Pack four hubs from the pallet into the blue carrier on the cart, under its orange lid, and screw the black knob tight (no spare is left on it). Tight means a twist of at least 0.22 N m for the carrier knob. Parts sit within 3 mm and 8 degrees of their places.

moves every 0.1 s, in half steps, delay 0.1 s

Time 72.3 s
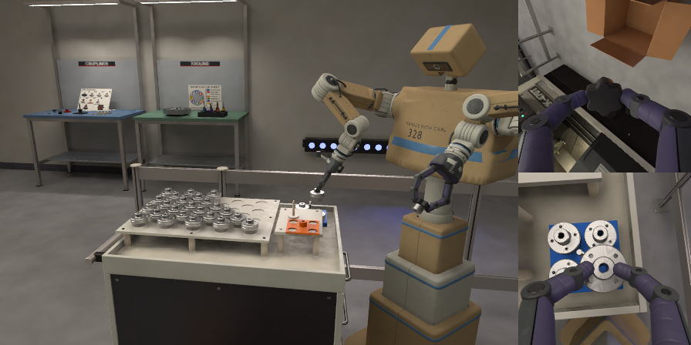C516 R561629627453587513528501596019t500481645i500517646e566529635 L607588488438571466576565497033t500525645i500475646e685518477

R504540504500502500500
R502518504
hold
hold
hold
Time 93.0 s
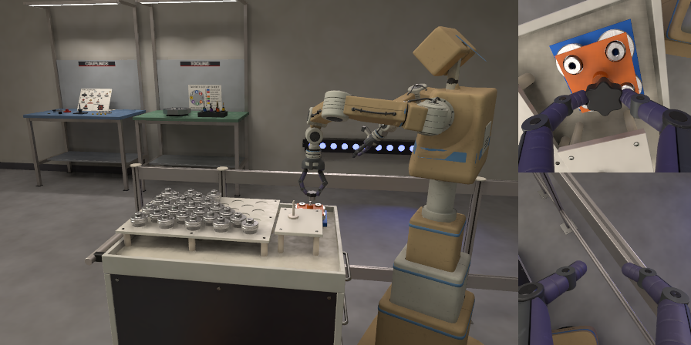C516 R628616742452574547570500571038t500472646i500527647e700537739 L553627620500600500592499461032t500524645i500475646e565535572

hold
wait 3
L500496496
hold
hold
hold
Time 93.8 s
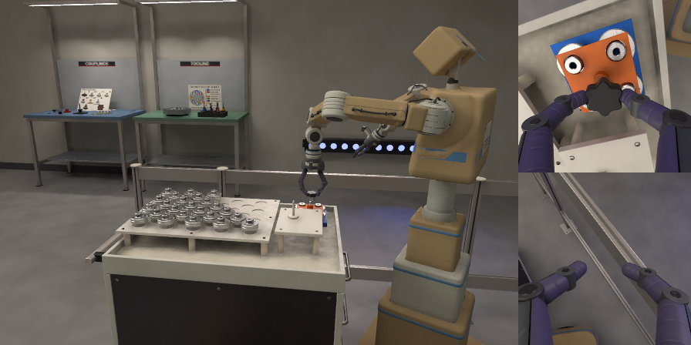C516 R628616742452574547570500571038t500472646i500527647e700537739 L552627620500600500592500461032t500524645i500475646e564535572

L500498498
L496500500
L494502500
L498506498
L502508498
L502508498
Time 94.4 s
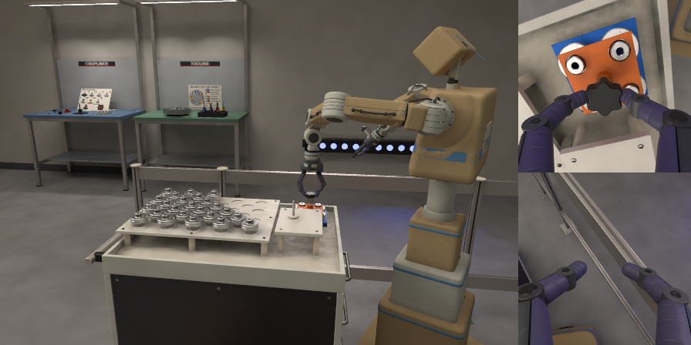C516 R628616742452574547570500571038t500472646i500527647e700537739 L551628620500600500592500461032t500524645i500475646e565536573

L502508498
L502508496
L502508496
L502506498
L502496498
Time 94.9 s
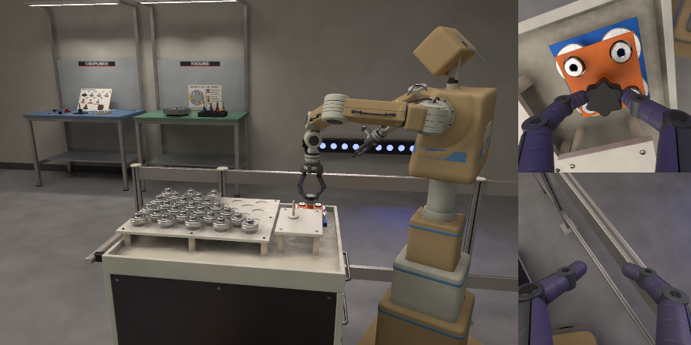C516 R629616742452574547570500571038t500472646i500527647e700537739 L551631620500600500592500461032t500524645i500475646e565537573

hold
hold
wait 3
L502498498
L502498498500506500500
L502498498500544500500
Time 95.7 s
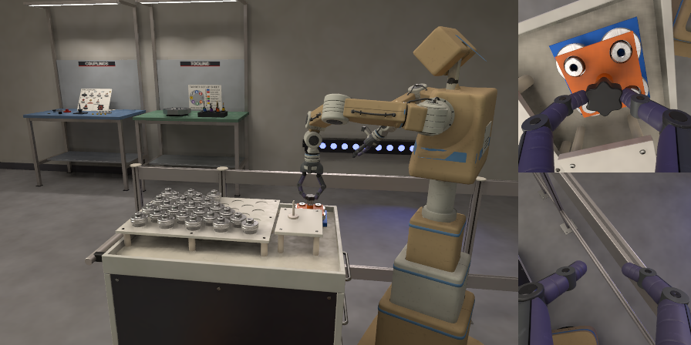C516 R628616742452574547570500571038t500472646i500527647e700537739 L551630620500600500592500461033t500525645i500475646e565537573

L502498498500586500500
L502498498502602500500
L502498500500606500500e506478512
L500498500500604500500
L500498500500606500500
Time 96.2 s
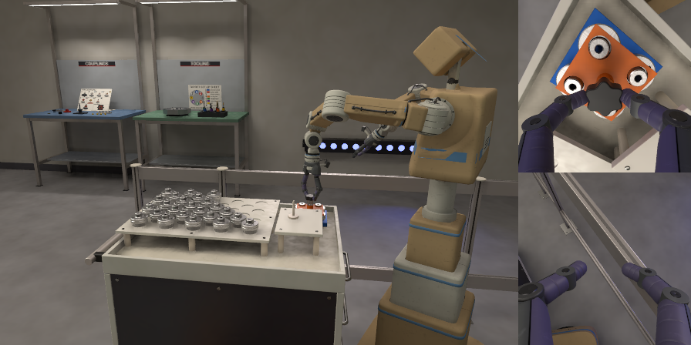C516 R628616742452574547570500571038t500472646i500527647e700537739 L551630620500600500533500406033t500525645i500476646e566533574

L500498500500606500500e502498506
L500498500500606500500e502508508
L502498500500606500500
L502498500500604500500e502500506
L502498502500606500500e500508504
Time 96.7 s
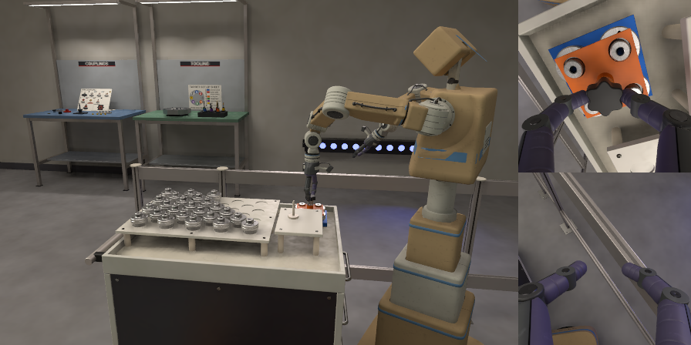C516 R628616742452574547570500571038t500472646i500527647e700537739 L551630620500600500439500421032t500525646i500476646e566532575

L502498502500608500500e500508504
L502498502500606500500
L502498502500606500500e502506508
L502498502502608500500
L504498502502606498500e502502506
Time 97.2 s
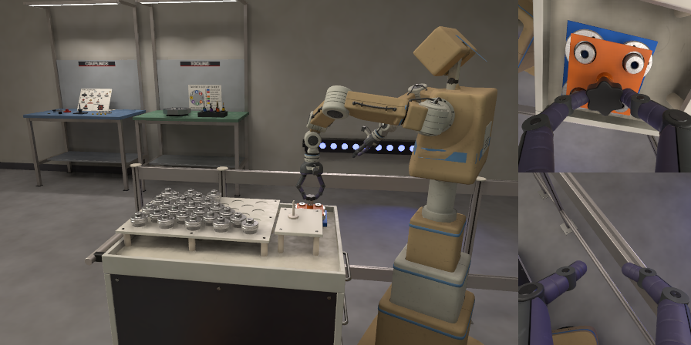C516 R628616742452574547570500571038t500472646i500527647e700537739 L551631619500600499401500511032t500525645i500476646e566532575

L504498502500604500500e502508508
L504498502500606500500
L504496502500606500500e502502506
L504496502500606500500
L506498500502604500500e500506502
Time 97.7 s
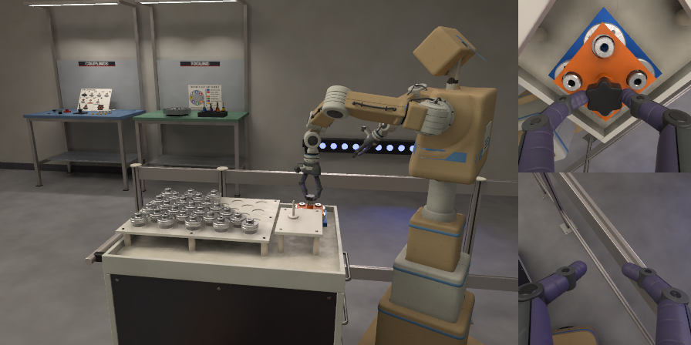C516 R628616742452574547570500571038t500472646i500527647e700538739 L551631620500600499456501590032t500525645i500475646e566532575

L506498500502604500500e498512500
L504496500500606498500
L504496500500604498500e502500506
L506496500500606500500e502504506
L504496498500606500500e500504502
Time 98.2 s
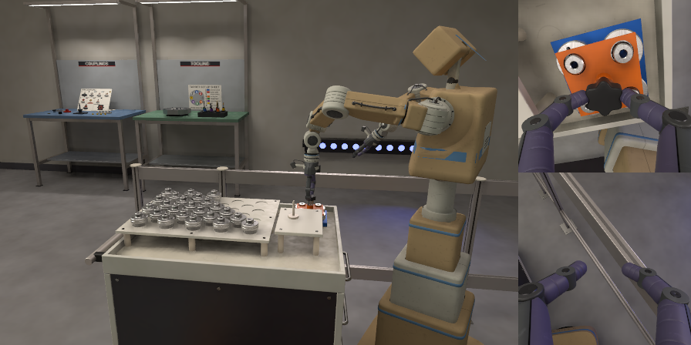C516 R628617742452574547570500571038t500472646i500527647e700537739 L551631620500600500551500586032t500524645i500475646e566532575

L504496498500606500500
L504496498500598500500
L504496498500564500500
hold
L502496498
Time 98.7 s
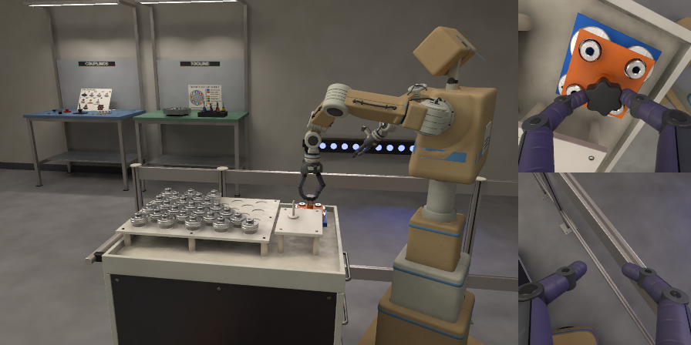C516 R628616742452574547570500571038t500472646i500527647e700537739 L551631620499600499597501525032t500524645i500475646e566530576

hold
Lt500483494i500527489
Lt500494499i500510498
Lt500501500i500499500
L502496498500488500500t500503500i500497500
L502496498502472500500t500505500i500496500
L502496498502440500500t500508500i500493500
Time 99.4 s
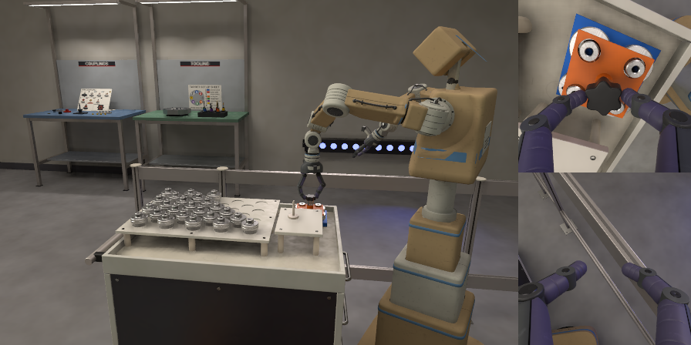C516 R628616742452574547570500571038t500472646i500527647e700537739 L551630620500600500595500531038t500527646i500472647e566531575

L502498496500410500500t500506500
L502500496500398500500i500497500
L502498498500398500500i500499500
L502498498500394502500
L502498498500394502500
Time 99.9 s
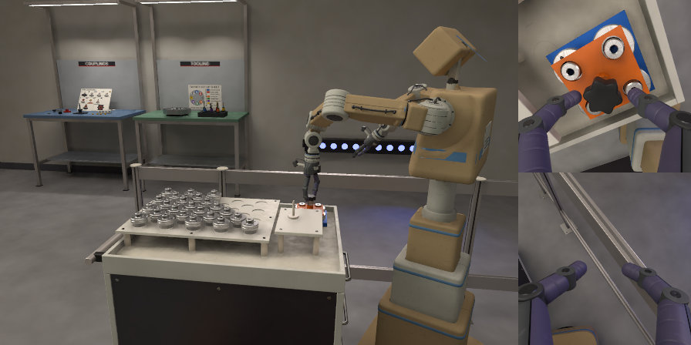C516 R628616742452574547570500571038t500472646i500527647e700537739 L551630620500600500538500593050t500534646i500467647e565536573

L502498498502398502500
L500498498502396502500e502512502
L500496498500396500500e500502508
L502496498500396500500
L504498498500398500500e502502508
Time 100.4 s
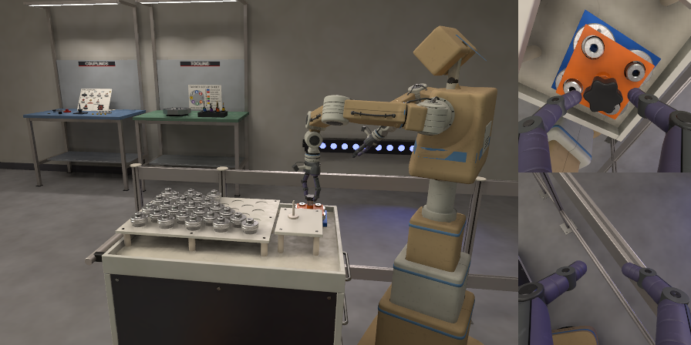C516 R628617742452574547570500571038t500472646i500527647e700537739 L551630620499600500443500582050t500534646i500467647e564539573

L504498498502394500500e502494506
L502498498502394502500
L500498496500394502500e502500508
L502498496500394500500
L502496498500394500500e502496510
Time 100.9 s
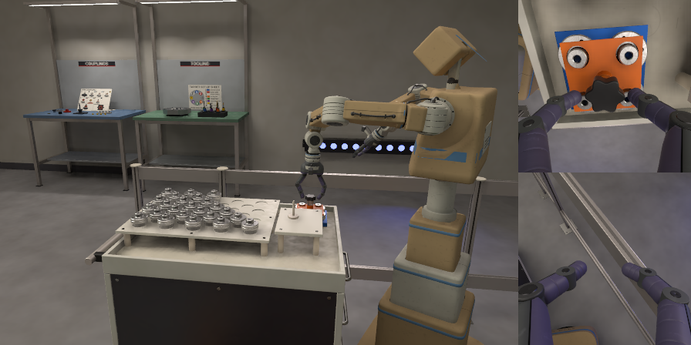C516 R628616742452574547570500571038t500472646i500527647e700538739 L551630620498600499400498497050t500534646i500467647e565539573

L502498498502396500500
L502496498502394500500e502500504
L502498496500396500500e502500508
L502498498500396500500e504498510
L502498498500396500500
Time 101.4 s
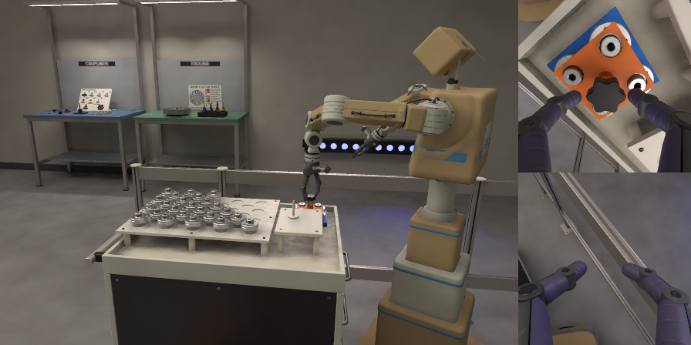C516 R628616742452574547570500571038t500472646i500527647e700537739 L551630620499600499448499415050t500534646i500467647e565538574

L500496498500396502500e500502506
L500498496502396502500
L502496498502394500500e500500502
L502498498502396500500e504494506
L502498498500404500500
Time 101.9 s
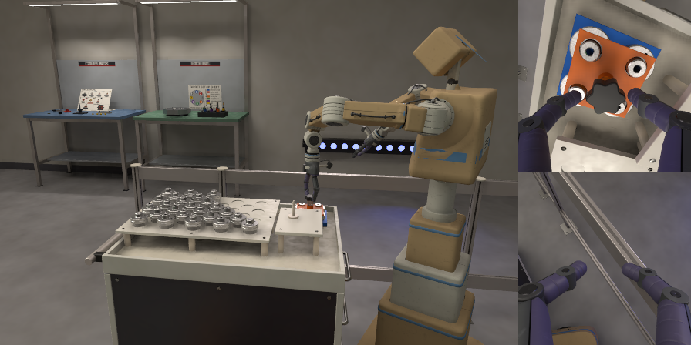C516 R628616742452574547570500571038t500472646i500527647e700537739 L551630620500600499543499410050t500534646i500467647e565538573

L502498496500440500500
L502498496500478500500e502496506
hold
hold
L502498498502502502500t500495500i500505500
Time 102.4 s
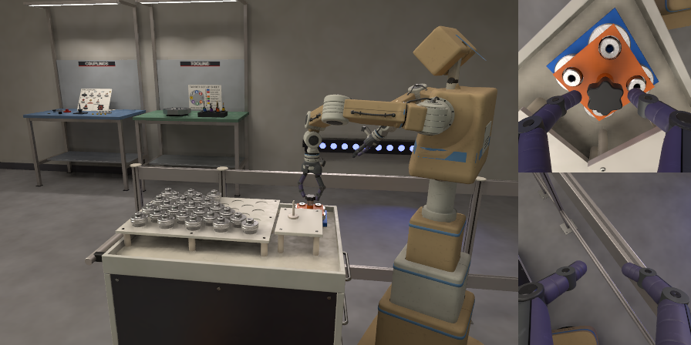C516 R628616742452574547570500571038t500472646i500527647e700537739 L551630620500600499573499432050t500534646i500467647e565538573

hold
L502498496502502500500t500495500i500505500
L502498496502506500500t500495500i500505500
L502498498500512500500t500495500i500505500
L502498498500524500500t500495500i500505500
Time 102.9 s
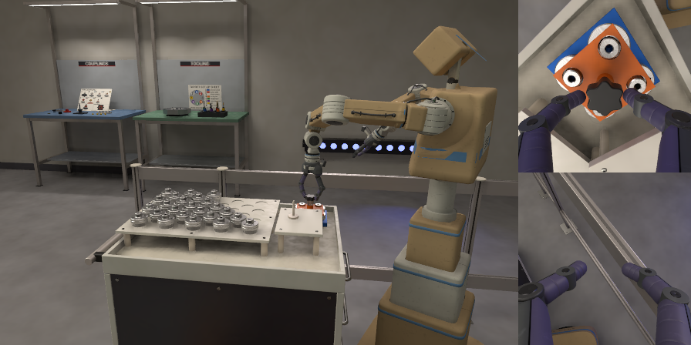C516 R628616742452574547570500571038t500472646i500527647e700537739 L551631620500600500571500429038t500527646i500473647e564538572

L502498498500556500500t500499500i500502500
L502498498500588498500t500490497i500514496
L500498498500602498500t500482493i500527489
L500496498502606498500t500475490i500535484
L500496498502604500500i500533485e507478514
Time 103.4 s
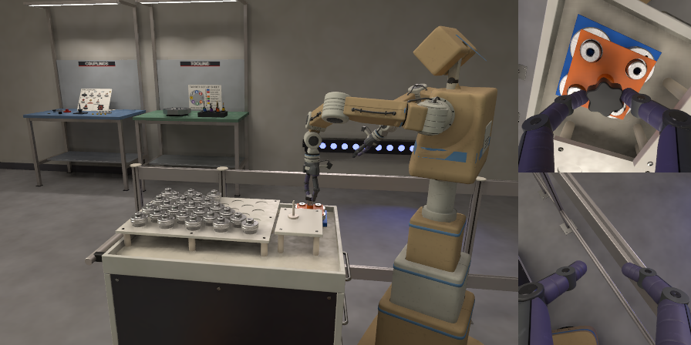C516 R628616742452574547570500571038t500472646i500527647e700537739 L552631620501600500509500400033t500526646i500476646e565535573

L500496500500606500500t500475490i500534485e505484514
L502494500500606500500
L500496500502606498500e502500506
L502496502502604498500
L502494502500604500500e504504512
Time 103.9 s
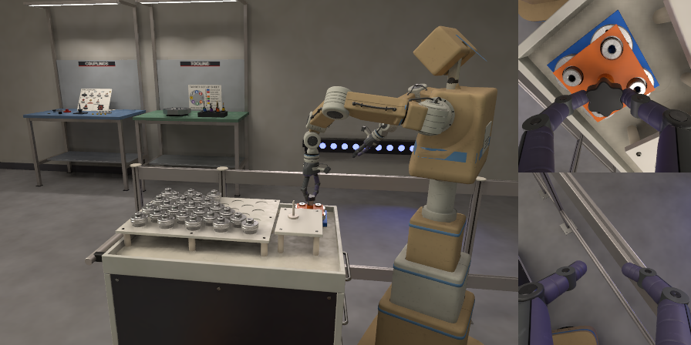C516 R628617742452574547570500571038t500472646i500527647e700538739 L551631619502600499422501438033t500525646i500476646e566532575

L502494502500608500500
L502496502502606498500e502500506
L504494502502604498500e500508504
L504494502502604498500
L504496502500604498500e502500508
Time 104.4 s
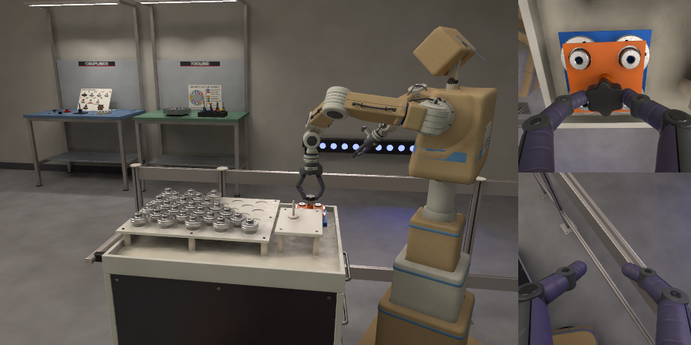C516 R628616742452574547570500571038t500472646i500527647e700537739 L551631619501600498406502533033t500525645i500475646e566532576

L506494502500604500500e500506504
L506494502502604498500
L506494502500604498500e502500506
L506494500500606498500e502504506
L506494500500604498500
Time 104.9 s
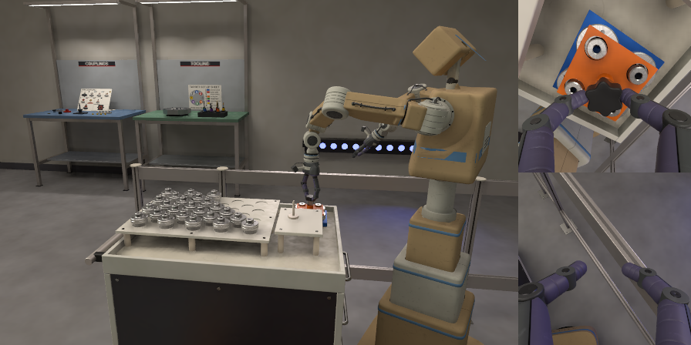C516 R628616742452574547570500571038t500472646i500527647e701538739 L551631620500600497475502597033t500524645i500475647e566533576

L506494500500606498500e500502502
L506494498500604498500
L506494498500604498500e500502502
L506494498500604500500
L506494496500602498500
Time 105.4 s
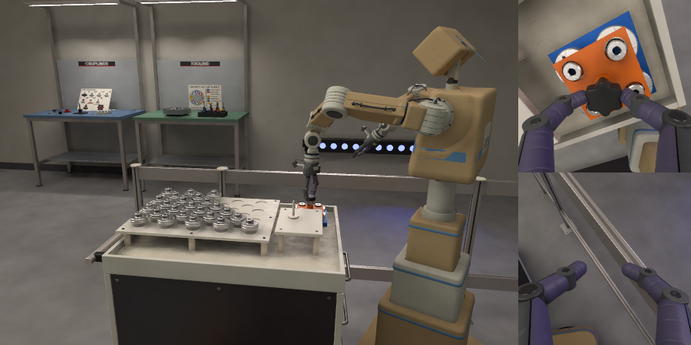C516 R628616742452574547570500571038t500472646i500527647e701537739 L551631620499600498569502573033t500524645i500475647e566532576

L504494496500596498500
L504494496500562498500
L504494496500522500500
hold
hold
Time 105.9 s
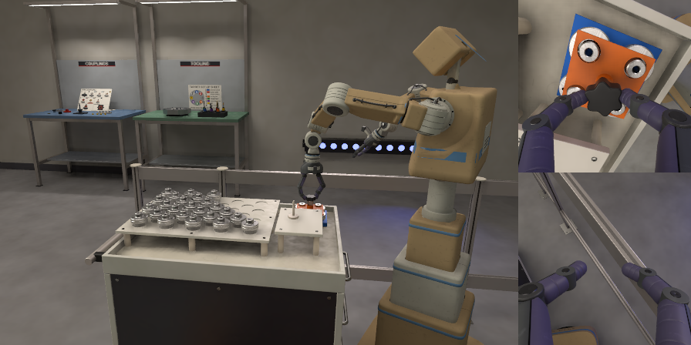C516 R628616742452574547570500571038t500472646i500527647e701537739 L551631620499600499597502524033t500524645i500475647e567530577

Lt500482494i500528489
L502492496500496500500t500494498i500510497
L502492496500488500500t500501500i500499500
L504494496500472500500t500503500i500497500
L504494496502440500500t500504500i500495500
L502496498502410500500t500508500i500493500
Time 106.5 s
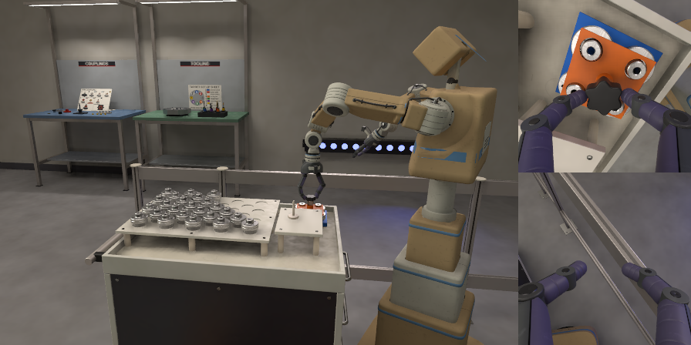C516 R628616742452574547570500571038t500472646i500527647e701537739 L552630620499600499592502540039t500527646i500472647e566530576

L500498498502396502500t500506500i500493499
L502498498500396502500i500496499
L502498498500394500500i500499500
L502498498502394500500i500501500
L502498496502396502500
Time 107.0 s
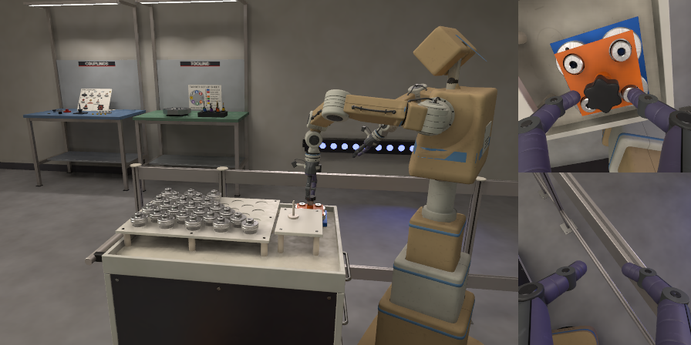C516 R628617742452574547570500571038t500472646i500527647e700538739 L551630620499600499518501598051t500533646i500465646e565536573

L500498496500396502500
L502498496500396502500e500506506
L502498498502396502500
L502496500502394502500e500498506
L502498498502394500500
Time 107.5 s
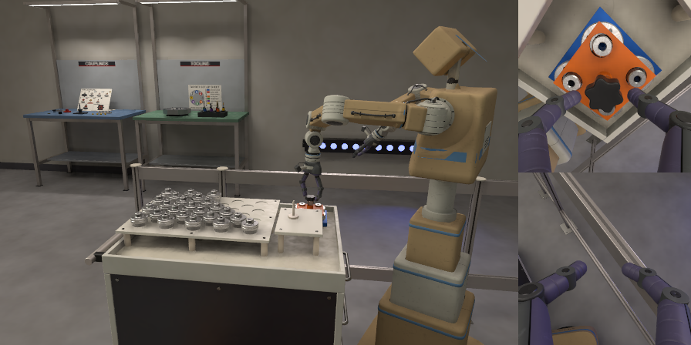C516 R628616742452574547570500571038t500472646i500527647e701538739 L551630620498600499427499569051t500533646i500466646e565538573

L502498498502394500500e502500506
L502498496500396500500e504498510
L502496498500396502500e502498510
L502498498502394502500e500502504
L502498498502394502500e502500506
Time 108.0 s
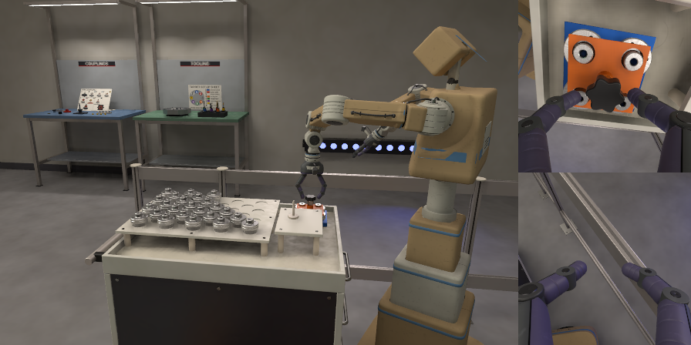C516 R628616742452574547570500571038t500472646i500527647e701538739 L551630620498600499403498476051t500534646i500466646e565538573

L502498496502394500500
L502496496502396500500e500502502
L502498498502394500500e502498506
L502496498502394502500e502498506
L502496498500394502500e500500508
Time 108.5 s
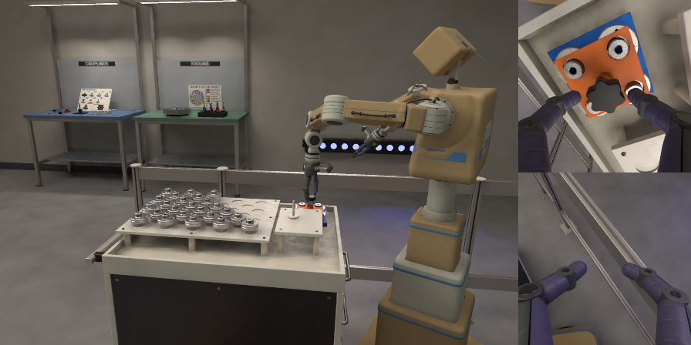C516 R628616742452574547570500571038t500472646i500527647e701537739 L551630620499600499469499405051t500534646i500466646e565538573

L502498498502396500500e500504504
L502500496502394500500e504500504
L500496496502394502500
L502496498502402502500e500506502
L502498498500438500500
